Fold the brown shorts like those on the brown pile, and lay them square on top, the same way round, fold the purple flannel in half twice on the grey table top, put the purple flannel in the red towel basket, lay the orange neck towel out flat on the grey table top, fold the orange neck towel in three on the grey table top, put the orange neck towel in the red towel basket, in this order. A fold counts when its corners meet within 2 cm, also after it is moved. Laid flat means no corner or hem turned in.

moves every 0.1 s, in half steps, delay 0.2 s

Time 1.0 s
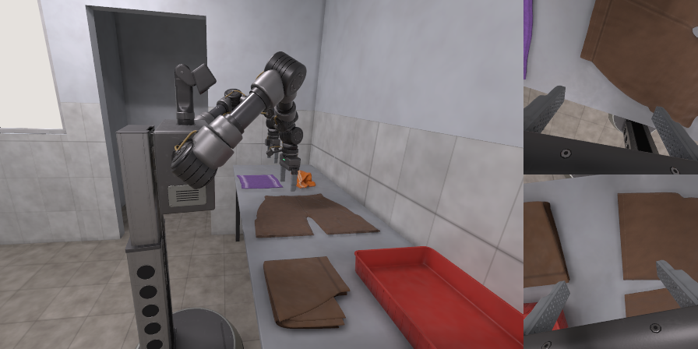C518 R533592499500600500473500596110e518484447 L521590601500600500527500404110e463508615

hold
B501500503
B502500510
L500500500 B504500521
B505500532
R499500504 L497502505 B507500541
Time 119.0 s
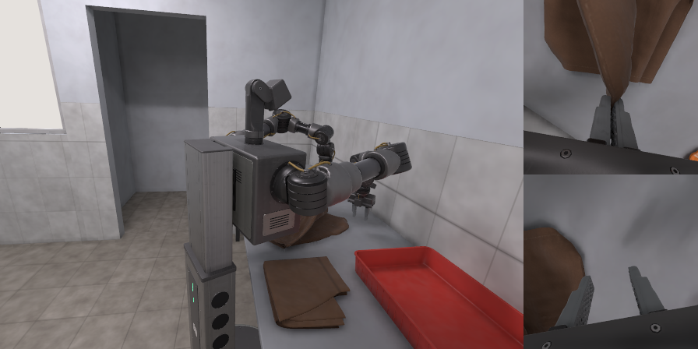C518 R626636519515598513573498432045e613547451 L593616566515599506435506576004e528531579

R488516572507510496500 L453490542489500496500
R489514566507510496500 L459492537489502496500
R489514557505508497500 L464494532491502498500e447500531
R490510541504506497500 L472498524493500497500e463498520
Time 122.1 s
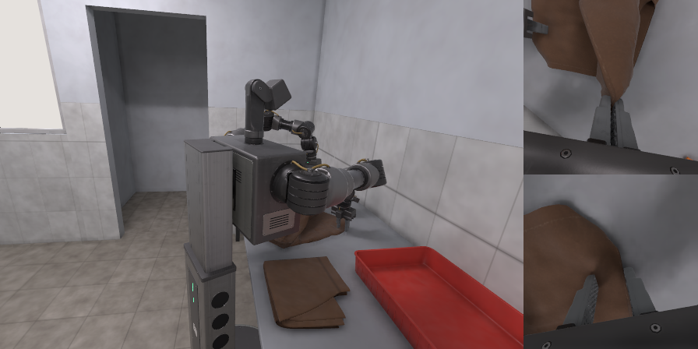C518 R612658528513598512565500424034e604565465 L579613579519598494436517575004e507532594

R498502502500500500490
R496502503500500500490
R496502503500500500490
R496502503500500500490
R498502502500500500491
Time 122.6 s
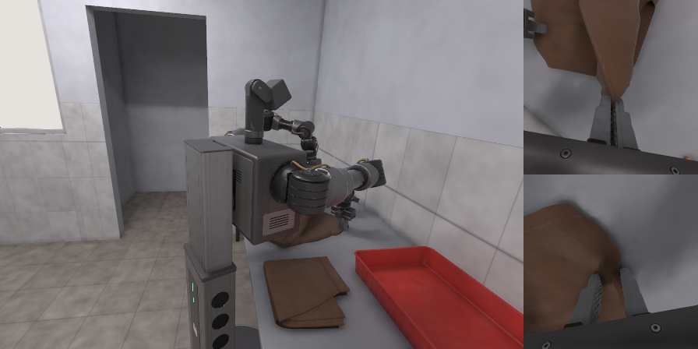C518 R611658529513598512565500424024e603565465 L579613579519598494436517575004e507532594

R498502502
R498504502498500500495
R496504503
hold
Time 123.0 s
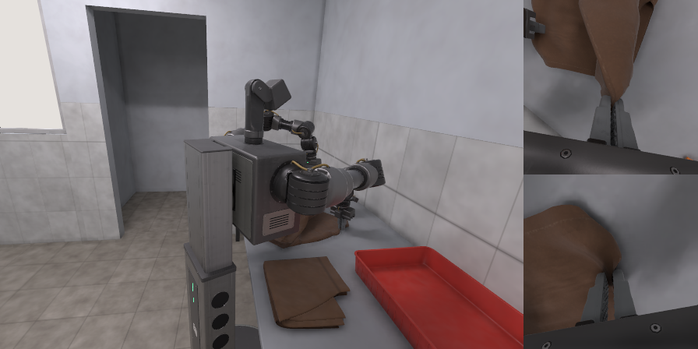C518 R611658529513598512565500424008e603565466 L579613579519598494436517575004e507532594

hold
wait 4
R498498502
R496490503
R497474505
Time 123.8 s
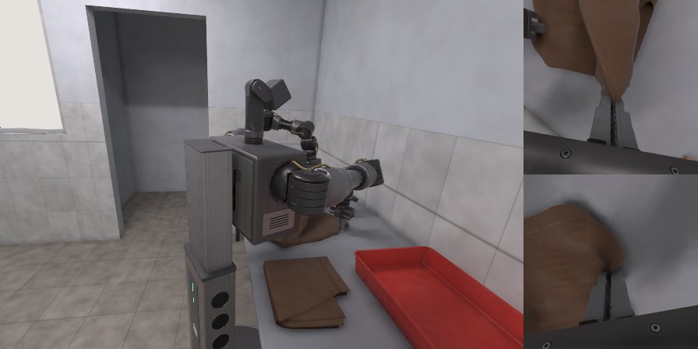C518 R610658530513599511565500424004e602565467 L579613579519598494436517575004e507532594

R497460505
R498450502504500497500
R498450500505500495500
R504450497505500493500
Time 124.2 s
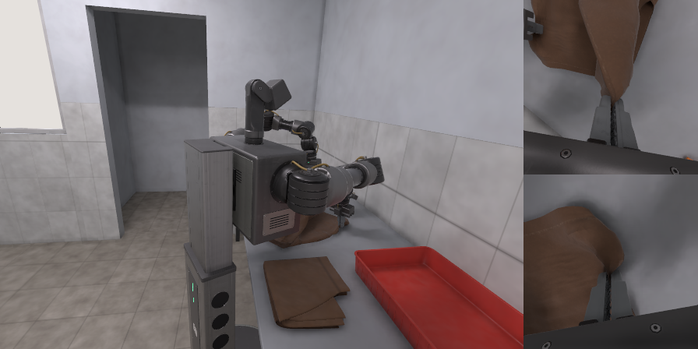C518 R610654531513598511566500424004e602562467 L579614579519598494436517575004e507532594

R505454495505500495500
R503464495505500495500
R501476496
hold
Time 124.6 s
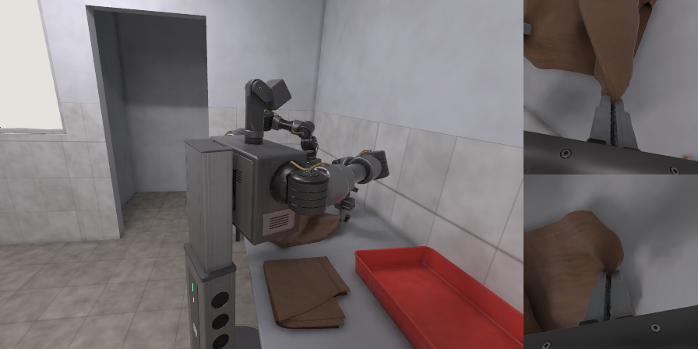C518 R610645530517598515566500425004e605556464 L579613579519598494436517575004e507532594

R500494500
hold
hold
hold
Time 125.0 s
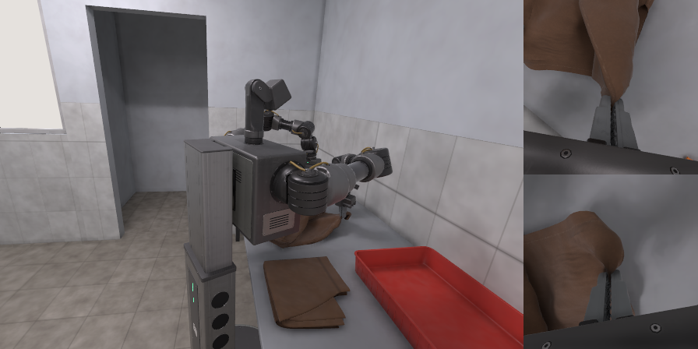C518 R610642530518597516566500424004e606554463 L579613579519598494436517575004e507532594

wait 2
R500506498
R499512496
R501520496
R501526496
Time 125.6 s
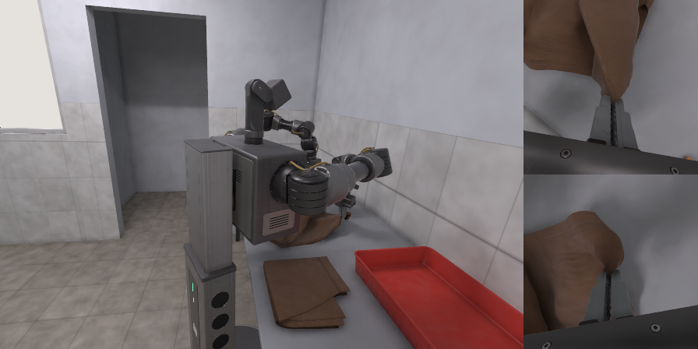C518 R610642530518597516566500425004e606554463 L579613579519598494436517575004e507532594

R502530498
R498528498
R490522502
R483516506
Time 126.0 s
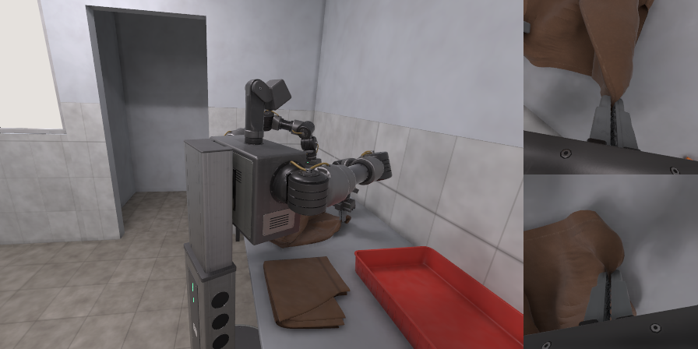C518 R610647529518597516566500424004e606557463 L579613579519598494436517575004e507532594

R476512511
R472512514
R470512514
R470514514
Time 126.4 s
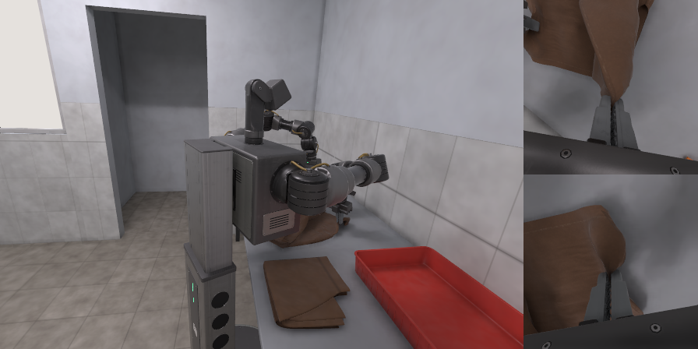C518 R607651531518597516566500425004e605560464 L579613579519598494436517575004e507532594

R472514512
R472514512
R472514512
R474512511
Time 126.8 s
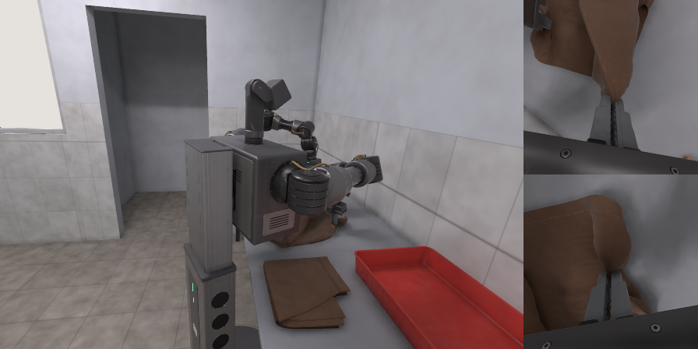C518 R601653533518597516566500425004e601562468 L579614579519598494436517575004e507532594

R481510508
R489506506
R495504503
hold
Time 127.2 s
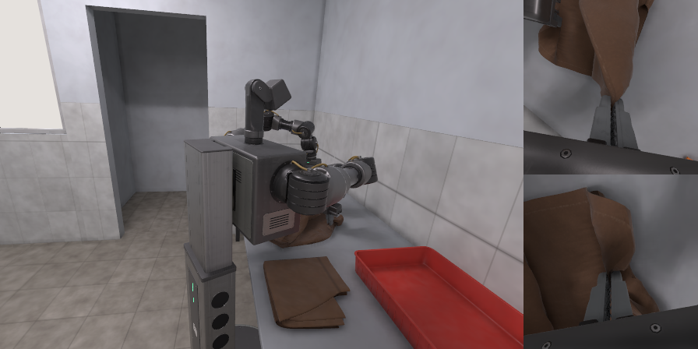C518 R597656535518597516566500424004e598564470 L579614579519598494436517575004e507532594

hold
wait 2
R504496497502500502500
R507494494505500505500
R516490491509498513500
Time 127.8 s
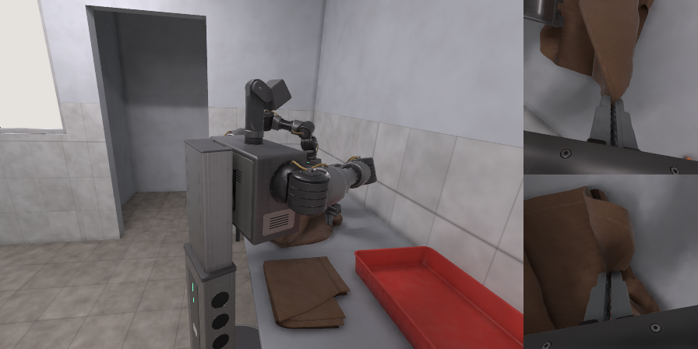C518 R596656536518597516566500424004e598564471 L579614579519598494436517575004e507532594

R524488487512498518500
R529486484515498524500
R531488481515496525500
R534494479518496527500
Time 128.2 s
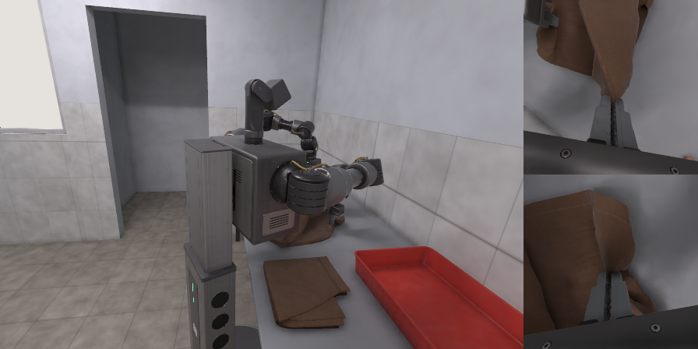C518 R599654534512597521566508425004e604564465 L579614579519598494436517575004e507532594

R533498479518496527500
R534506479518496527500
R533508481518496527500
R529514482517496525500
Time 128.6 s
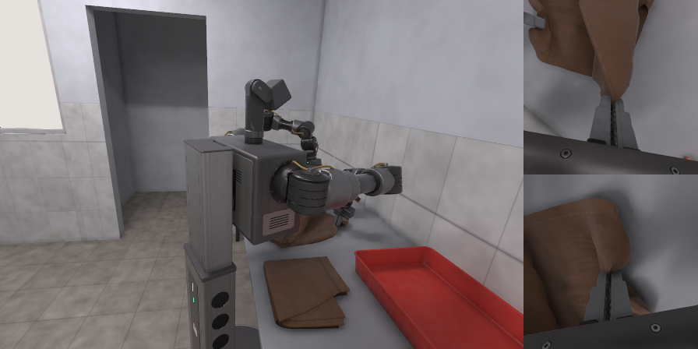C518 R605653530494595531565527429004e614567451 L579614579519598494436517575004e507532594

R525514485515498522500
R518514488511498516500
R513510491506498511500
hold
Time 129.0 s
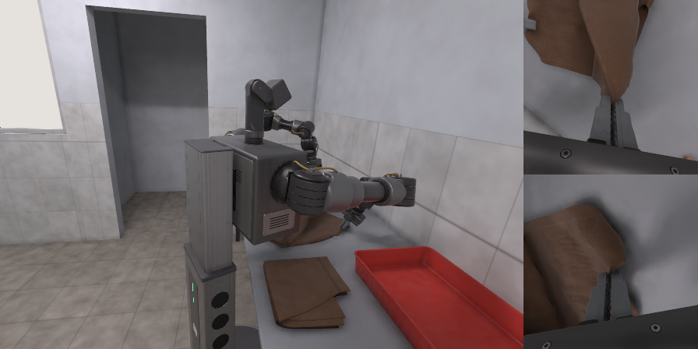C518 R611655527478589541560545434004e619573440 L579614579519598494436517575004e507532594

hold
hold
hold
R498498502500500500510
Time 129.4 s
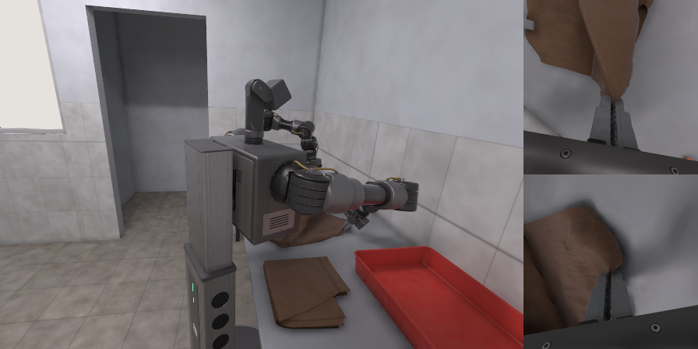C518 R613656526473586543558550436004e620575438 L579614579519598494436517575004e507532594

R495496505500500500518
R493494507
R493494507
R495496505
hold
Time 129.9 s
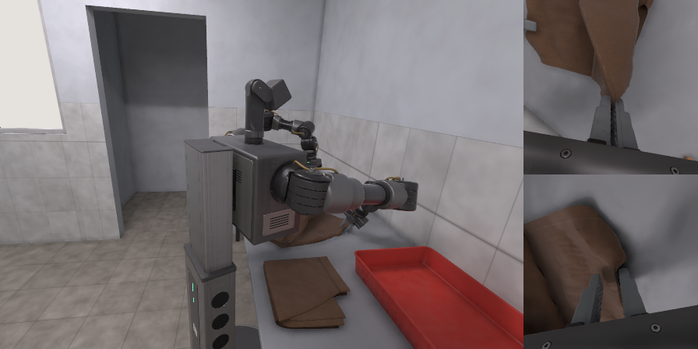C518 R612656527473586543558550436022e620574439 L579614579519598494436517575004e507532594

hold
hold
R505498497
R511498494
R520500488
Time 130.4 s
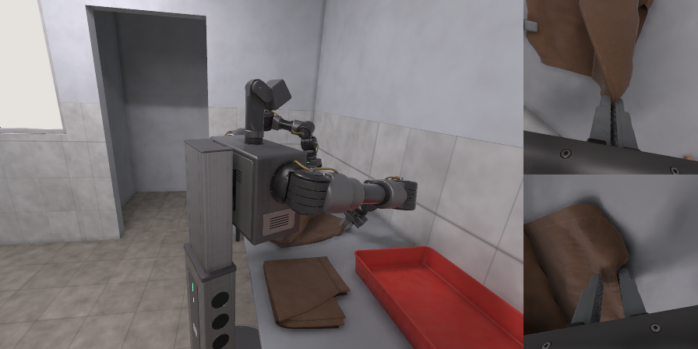C518 R611655527473586543558550436022e619574440 L579614579519598494436517575004e507532594

R523500481
R523498471
R519494462
R504480450497500496500 L504500497
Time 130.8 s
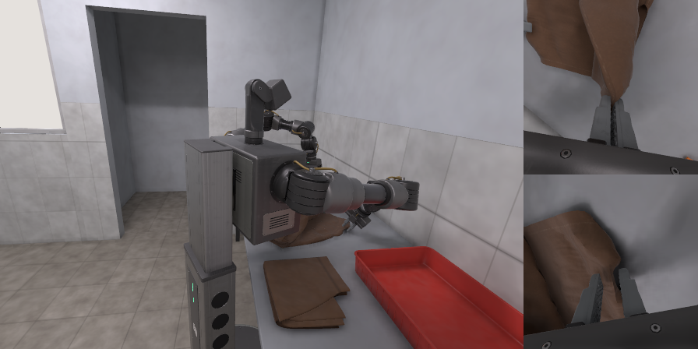C518 R615655525473586543558550436022e620574438 L579614579519598494436517575004e507532594

R492462438495502495500e525462440 L505500497502500500500
R473440428493502493500 L511500492
R459428420493500493500 L514502489504500499500
R447432421491498496500 L518504486504500499500
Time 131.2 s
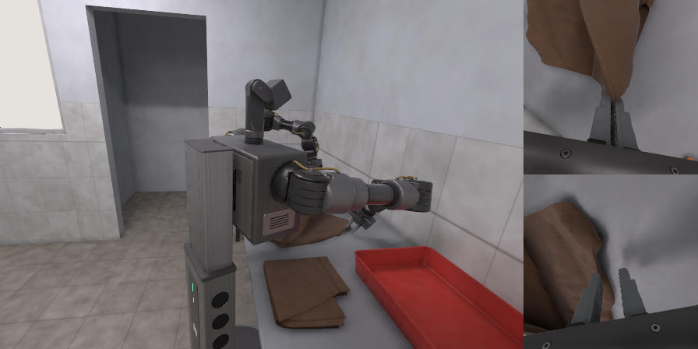C518 R615650515476588541559547435022e624570429 L580614578519598494436517575004e508532593

R440448424491498498500 L522506485504500499500
R430464428490500500500 L529512482504500501500
R418472429490498500500 L536520476504500501500
R408476429488498502500e502476479 L543526469506498501500
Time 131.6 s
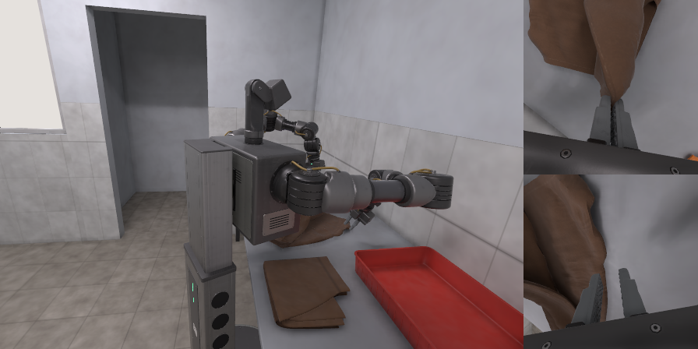C518 R605639500479591537561542432022e628561416 L584615576519598497436515576004e511532591

R400480430488498502508e499476494 L548530466506498499500
R398486439488498502500e498476511 L549532461506500499500
R396492448488498500500 L550534463506500501500
R389498455 L551538461507500503500
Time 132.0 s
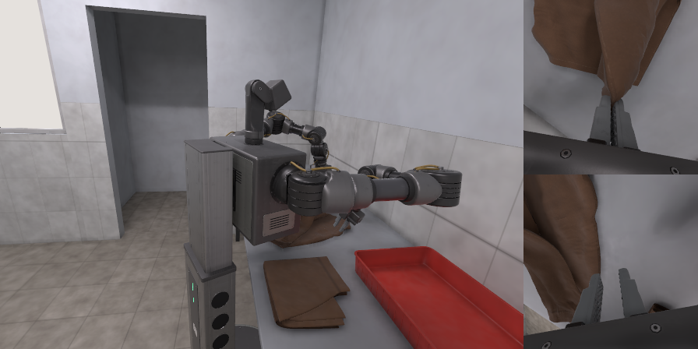C518 R588634486478593530561537430023e628556411 L592620570519598500436512576004e521534586

R384506460494500499500 L551540459507500505500
R385510464 L552542457509500504500
R390510469498498498500e468490606 L552542457509498504500
R414508481498496500500e463438597 L542536465509498502500
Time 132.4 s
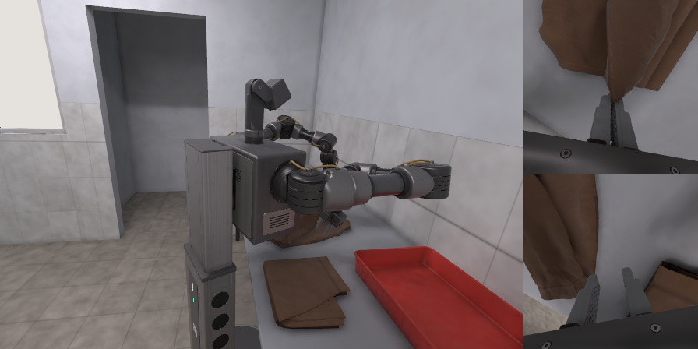C518 R567634478479594526561533428030e627554420 L602627562516599505436507576004e534538577

R453504489496498501500e449382582 L529526474
R468504494496498503500e426340580 L521518482504500501500
R472506491496498503500e382320603 L519520482504500501500
R495500497500502498500e359334602 L522522479505500503500
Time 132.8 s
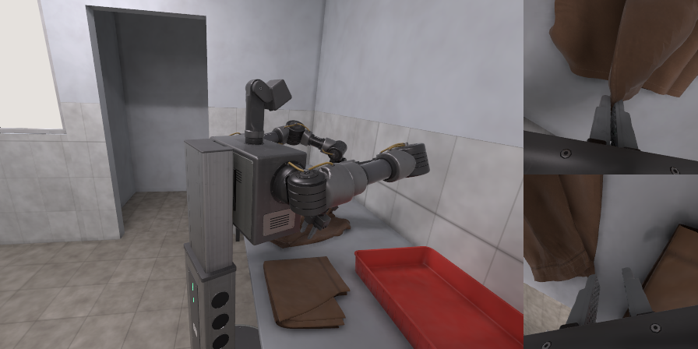C518 R552636474479595524563532429030e620544438 L610634556514599509435502576004e544544565

R515496503e402398559 L531532471505500503500
L541540463507500503500
L547546458
L547546458506500501500
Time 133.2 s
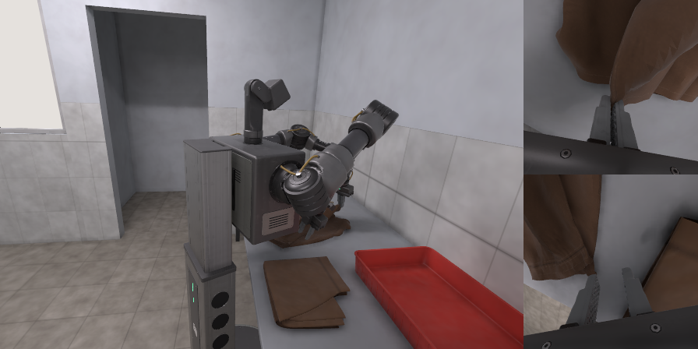C518 R550636473480595523562530428030e598515455 L615639552512599512435499576004e550548557

L538542464506498501500
R496498503 L532538467
L529534470504500499500
L527532470504500499500
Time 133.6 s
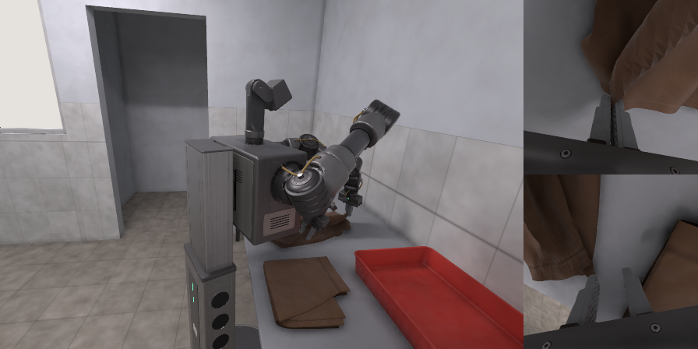C518 R551636473479595523562531428030e597515455 L623648544511598516434495575004e557557541

L523528473
L518522480504500499500
L512512487
L507508493
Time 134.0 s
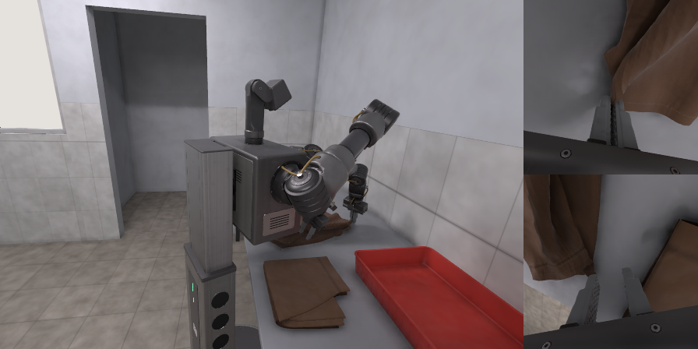C518 R551636473479595523562531428030e597515455 L628654538511598518434494575004e561567527

hold
hold
hold
hold
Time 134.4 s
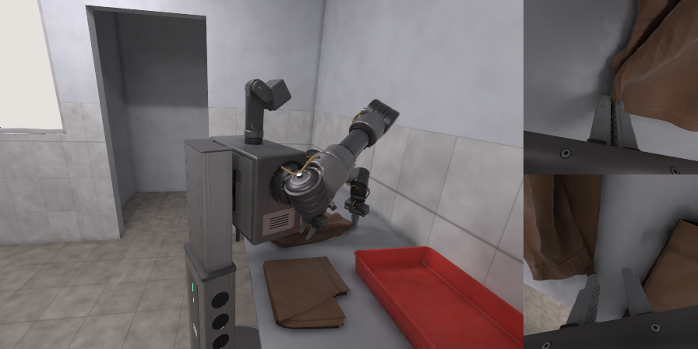C518 R551636473480595523562531428030e597515455 L629655537511598519434493575004e561571520

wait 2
R495504505
R491512514498500498500e493514518
R483522528495500497500e494532530
R477532539495500495500e490546543
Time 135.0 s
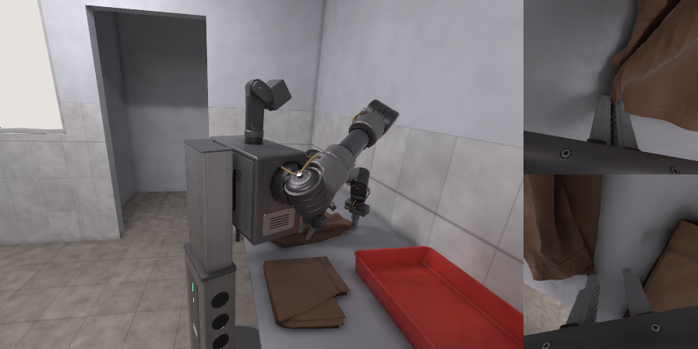C518 R551636474480595523562531428030e597515456 L630655537511598519434493575004e561571520

R471540547493500493500e486558552
R471544547492500491500e486566552
R474544542493500493500e487568546
R478542533495500495500e491564536
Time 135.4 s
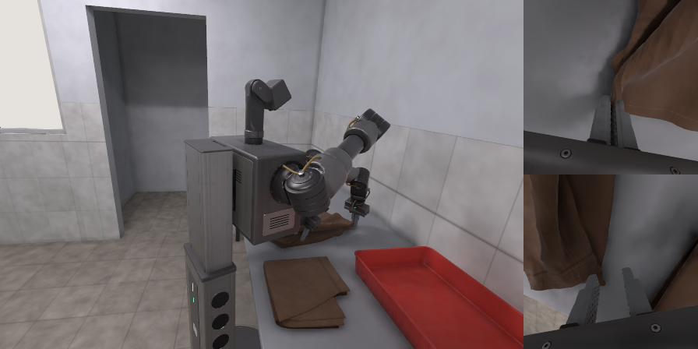C518 R546643481483597519563526427030e595523463 L629655537511598519434493575004e561571520

R483542526497500496500e497566527
R486540521e509570514
R491534516e510562508
R494530509e509552504
